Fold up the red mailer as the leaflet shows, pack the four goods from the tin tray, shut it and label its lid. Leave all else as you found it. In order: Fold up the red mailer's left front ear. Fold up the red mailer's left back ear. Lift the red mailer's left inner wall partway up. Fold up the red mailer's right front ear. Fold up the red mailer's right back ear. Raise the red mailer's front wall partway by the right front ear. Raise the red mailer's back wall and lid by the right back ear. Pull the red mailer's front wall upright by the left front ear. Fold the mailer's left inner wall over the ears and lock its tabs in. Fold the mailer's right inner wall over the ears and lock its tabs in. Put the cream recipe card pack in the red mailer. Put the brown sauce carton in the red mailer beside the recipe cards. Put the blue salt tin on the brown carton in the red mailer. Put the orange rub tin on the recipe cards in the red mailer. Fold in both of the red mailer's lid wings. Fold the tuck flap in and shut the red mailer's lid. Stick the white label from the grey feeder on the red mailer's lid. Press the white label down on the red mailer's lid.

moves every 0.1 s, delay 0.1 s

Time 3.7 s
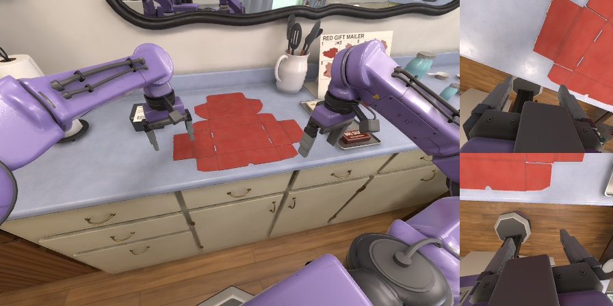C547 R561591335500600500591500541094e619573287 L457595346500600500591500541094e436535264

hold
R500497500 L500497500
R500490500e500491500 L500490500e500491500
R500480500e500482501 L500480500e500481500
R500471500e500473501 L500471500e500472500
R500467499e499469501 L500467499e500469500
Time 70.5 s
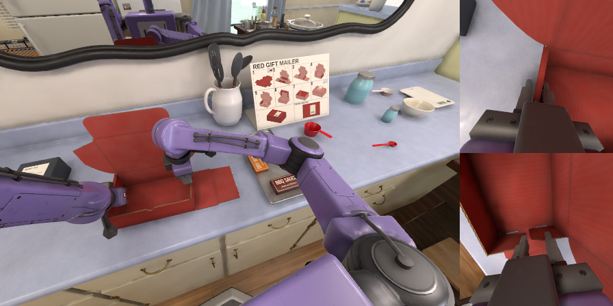C546 R462624336494598518470481593035e546591329 L405636324474582551595513529020e428521251

hold
R498498502 L495508501501499501480
R499488502498502499500e501490502 L496505501
R501478503498508500500e500481503 L495504501
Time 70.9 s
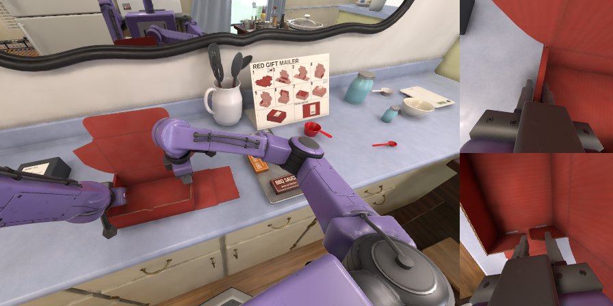C546 R463624336494598518470481593036e546591329 L406636323475582551595511529018e428521251

R503471503497516501500e500476503
R508471503497522501500 L496504501501499503500
R514476504497525501500 L497504502
R520485506497526501500
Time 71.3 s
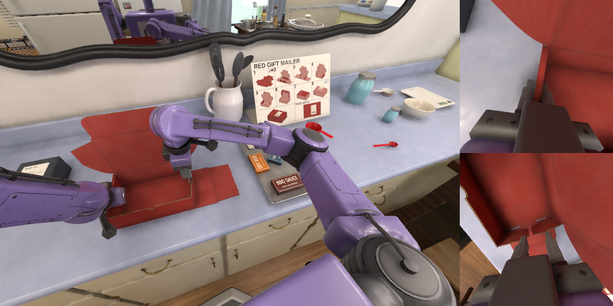C546 R465616337496599516486484598037e548585329 L406636323476583551595510530017e429521250

R525494506497526502496
R528500507496526502500e527491501
R529505506496526502495e528496499
R529506507496526501500e528497498
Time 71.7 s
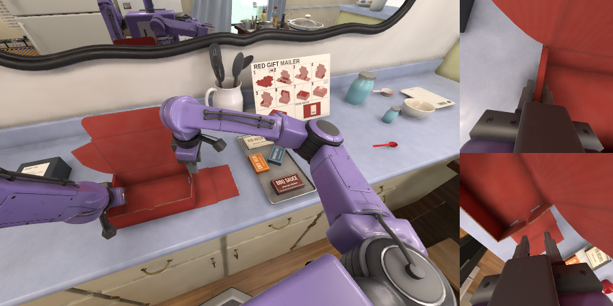C546 R473613338498599514514487598027e554578330 L406636323476583551595509530017e428521250

R529507506496526501494e528498498
R529506507496526501500
R529507507496526501495
R529508507496526501500
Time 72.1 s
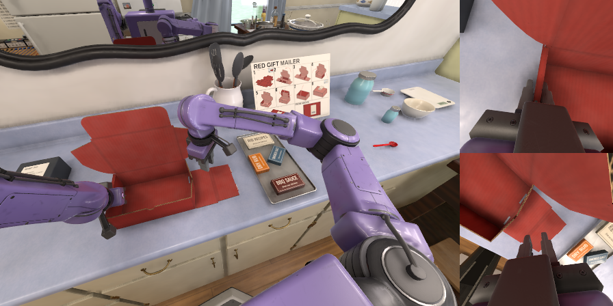C546 R482615340500599510541491591016e563578329 L406636323476583551595509529016e428521250

R529509507496526501494
R528510508497526501500e528500493
R528511509497526501497e526504493
R527513509497526501500
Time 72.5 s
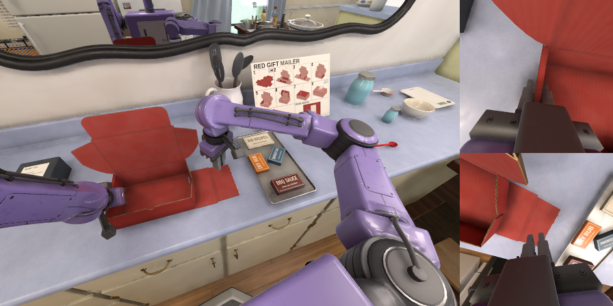C546 R491618342500600506565495576005e572576327 L406636323476583551595509529016e428521250

R527514509496526502495
R526515509496526502500
R526515509496526502500
R525516509497526501500
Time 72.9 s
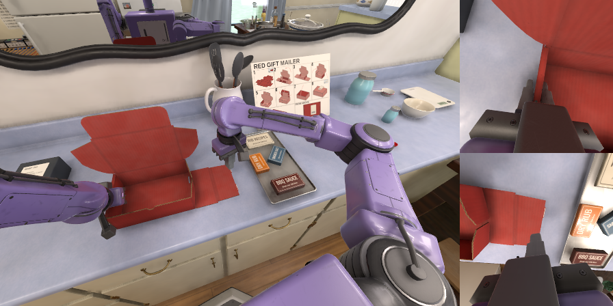C546 R500622344499600503584499555000e580578325 L406636323476583551595509529016e428521250

R524515509497525501500e520504490
R517511507498518501500e516504492
R510507504e509504495
R503503502499504500500e502502499
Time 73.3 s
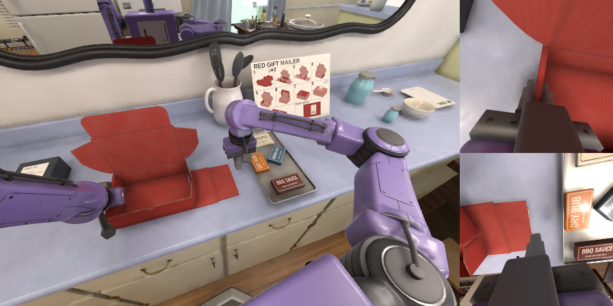C546 R507626347498600500595502532000e587578321 L406636323477583551595509529016e428521250

hold
hold
hold
R502513500500501499500
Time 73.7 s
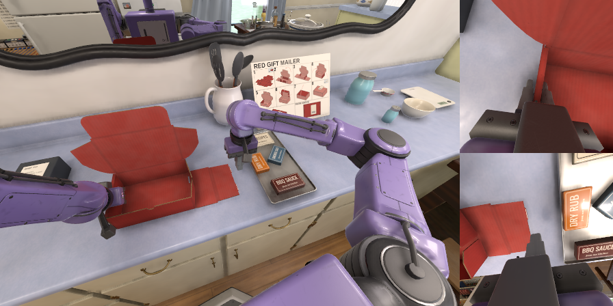C546 R507626347498600499595502530000e587579321 L406636323477583551595509529016e428521250

R503526499501502499500
R504538499501503498500
R502541500
R500534500500502499500e500515499
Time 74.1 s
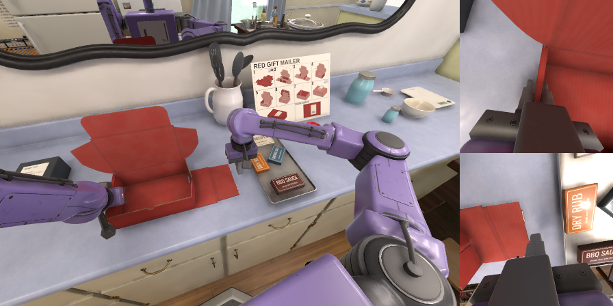C546 R508633347500600500596500528000e588580321 L406636323477583551595509529016e428521250

R497524499
R491513498
R487505497
R487502498
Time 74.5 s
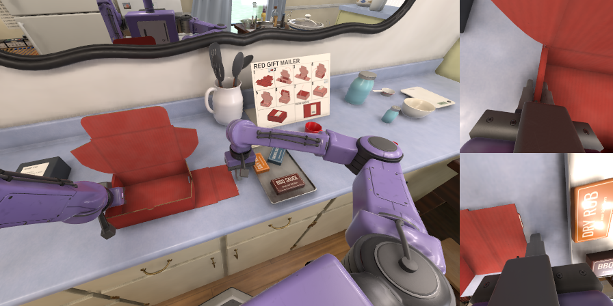C546 R507641346500600500596500527000e587584321 L406636323477583551595509529016e428521250

R491501499
hold
hold
hold
hold
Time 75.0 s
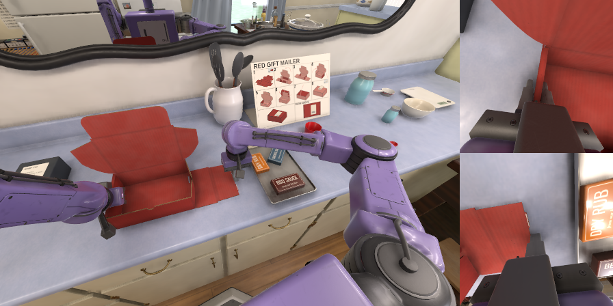C546 R505641345500600500596500527000e585584322 L406636323477583551595509529016e428521250

R498501500
R497501500
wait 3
R497494500499500503500
R496488500498500506500
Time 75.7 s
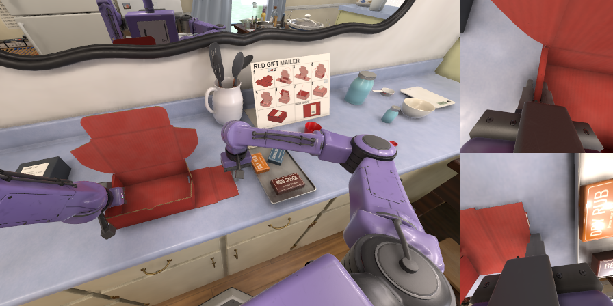C546 R505641345501600500596499527000e585584322 L406636323477583551595509529016e427521250

R493481499497500511500
R491478498496500514500
R488478497495500518500
R485479496494500521500
